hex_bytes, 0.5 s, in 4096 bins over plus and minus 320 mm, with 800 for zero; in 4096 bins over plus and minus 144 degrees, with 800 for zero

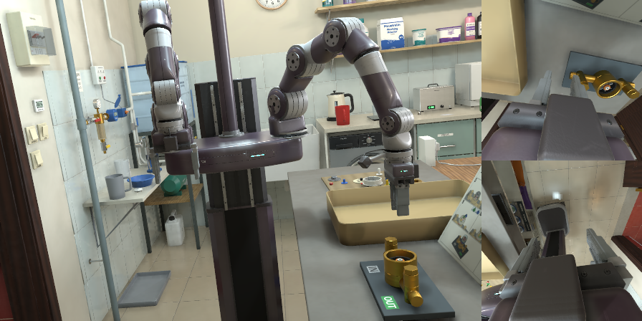R -201 262 1179, 0 100 0, -100 0 -5, 94. L 367 391 1105, -1 100 -1, -6 -1 -100, 40. Base. Camera 1394, -2 20 98, 99 11 0

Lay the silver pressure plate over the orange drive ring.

8008008008008008000009084C07C88008036B593A800800800
